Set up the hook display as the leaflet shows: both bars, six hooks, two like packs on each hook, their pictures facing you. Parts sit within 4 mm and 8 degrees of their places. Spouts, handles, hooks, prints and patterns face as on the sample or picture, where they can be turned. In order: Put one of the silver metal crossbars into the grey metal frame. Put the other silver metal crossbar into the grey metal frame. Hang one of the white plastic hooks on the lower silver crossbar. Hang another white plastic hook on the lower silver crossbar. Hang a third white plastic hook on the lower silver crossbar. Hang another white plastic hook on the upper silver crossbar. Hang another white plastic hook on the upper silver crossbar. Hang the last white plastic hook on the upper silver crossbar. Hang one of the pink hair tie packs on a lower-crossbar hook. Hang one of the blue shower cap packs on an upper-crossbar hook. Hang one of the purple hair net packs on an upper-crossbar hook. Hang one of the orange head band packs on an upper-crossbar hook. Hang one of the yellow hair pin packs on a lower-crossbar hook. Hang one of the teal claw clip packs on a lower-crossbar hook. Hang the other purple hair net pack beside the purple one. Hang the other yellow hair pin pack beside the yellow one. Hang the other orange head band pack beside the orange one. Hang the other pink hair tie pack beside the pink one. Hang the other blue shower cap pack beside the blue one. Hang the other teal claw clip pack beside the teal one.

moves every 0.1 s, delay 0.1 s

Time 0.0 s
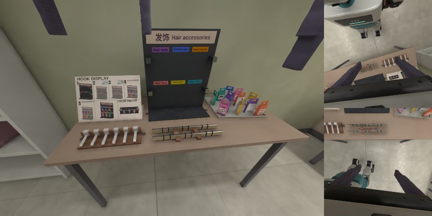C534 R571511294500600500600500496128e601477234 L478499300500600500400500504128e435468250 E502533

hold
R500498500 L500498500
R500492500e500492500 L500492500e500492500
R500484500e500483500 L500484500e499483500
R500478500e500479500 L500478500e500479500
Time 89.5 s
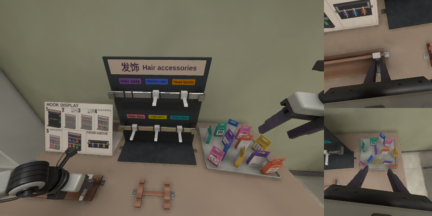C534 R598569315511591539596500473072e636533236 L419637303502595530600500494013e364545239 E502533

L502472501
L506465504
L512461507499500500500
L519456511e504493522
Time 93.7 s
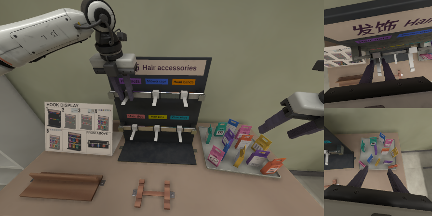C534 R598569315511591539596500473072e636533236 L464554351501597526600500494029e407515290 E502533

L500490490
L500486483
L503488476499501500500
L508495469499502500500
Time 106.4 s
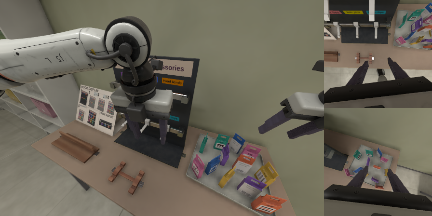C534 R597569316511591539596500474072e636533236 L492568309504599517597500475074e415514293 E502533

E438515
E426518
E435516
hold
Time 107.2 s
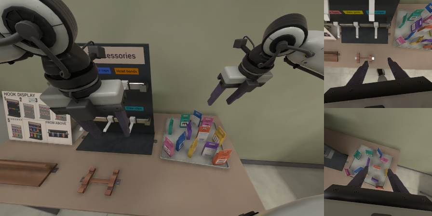C539 R561567344497591541600500508072e625531282 L464566302498599517600500510074e398512260 E482538

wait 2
R496505499497503500500 L503502500502503500500
R491513498494507500500 L506506499505508500500
R483524497488513500500 L511511499509515500500
R475533495482519501500 L517514498513521499500
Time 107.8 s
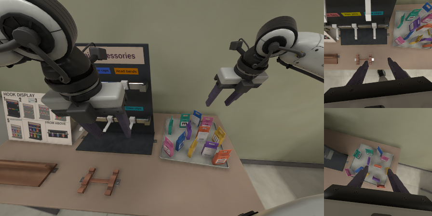C539 R559570344499593537600500503072e623530285 L465567302499598521600500504074e397513260 E482538

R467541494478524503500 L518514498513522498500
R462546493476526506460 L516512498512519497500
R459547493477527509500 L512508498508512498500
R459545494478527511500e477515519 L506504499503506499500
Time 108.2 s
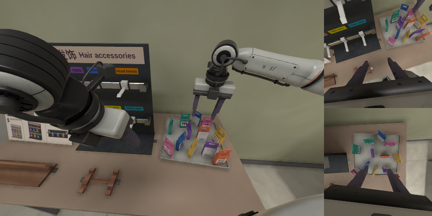C539 R546587341502600504595500469072e609530301 L473573301510592538596500473074e393518258 E482538

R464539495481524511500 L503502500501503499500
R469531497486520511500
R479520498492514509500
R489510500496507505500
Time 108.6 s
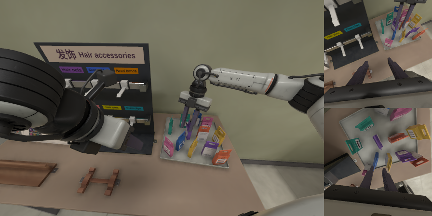C539 R529605339483596477577499436032e600537308 L474574300514590540595500468074e392520258 E482538

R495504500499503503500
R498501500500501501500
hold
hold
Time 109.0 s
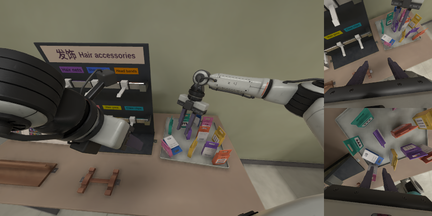C539 R526607339477594475572500431032e600539308 L474574300514591540595500468074e392520258 E482538

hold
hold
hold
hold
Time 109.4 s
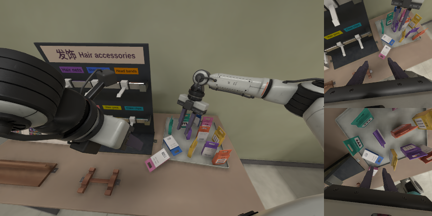C539 R526607339477594475573500431032e600539308 L474574300514591540595500468074e392520258 E482538

R494500496500501501500 L499501501502503499500
R486500491499502501500 L498503502505507498500
R473500483498504501500 L496507505510514495500
R461500477498506502540 L494509507514521493500
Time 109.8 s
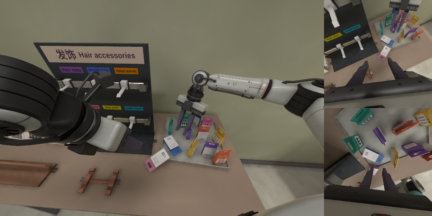C539 R523607337476594475571500430032e599540308 L474575301517589543593500463074e389522256 E482538

R453499471498507503500e486499508 L493511507516526489500e461538448
R451499469498507503500 L494512506517528486500e463539437
R459499474498506503500 L494511504515525486500
R469500480498505503500 L495508504512521488500
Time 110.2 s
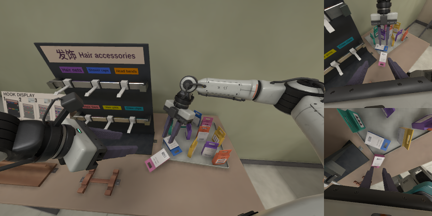C539 R504607325470592475564500423032e593540312 L471580304548573549573499431074e373538235 E482538

R481500488 L497505504509516491500
R491500494499501501500 L497503503506510493500
R496500498 L498501501503506496500
hold
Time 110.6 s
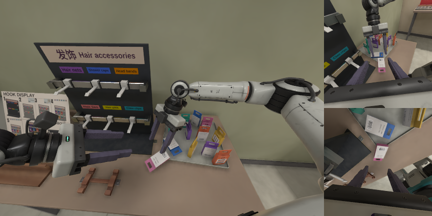C539 R495607319467591475560500420072e589540314 L469583305569557544554500416074e370546222 E482538

hold
hold
hold
hold
L501500499
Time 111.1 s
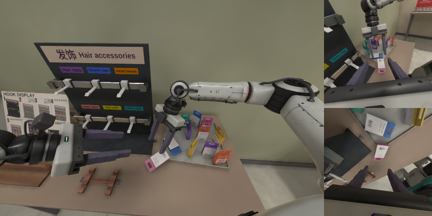C539 R494607318466591474560500420072e589541314 L469583305571556543552500414074e369546222 E482538

hold
hold
R500500499504502500500 L499501500502500497500
R499500499509503499500 L498503499504500493500
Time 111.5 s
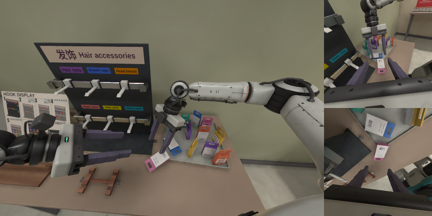C539 R494607319466591475560500420072e589541314 L470583305571555543552500414074e369546222 E482538

R499501498514504498500 L498503498505500491500
R500502498516505498500 L497502499506500491500
R500505499513504499500 L498502500
R500511499508503500500
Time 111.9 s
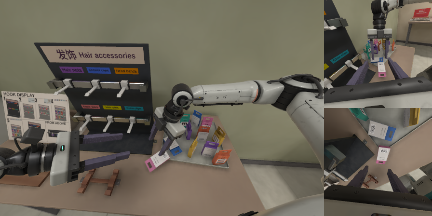C539 R494608318467595497555516418072e590537313 L468584305577543547552500414074e369551216 E482538

R499519499504501500500
R500526500e496508502
R500531500
R500532500
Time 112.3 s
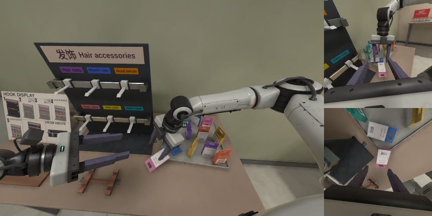C539 R494617318468595503553521418072e590539313 L468584305577543547552500414074e369551215 E482538

R500533500
R501533500
R500530500
R500526500
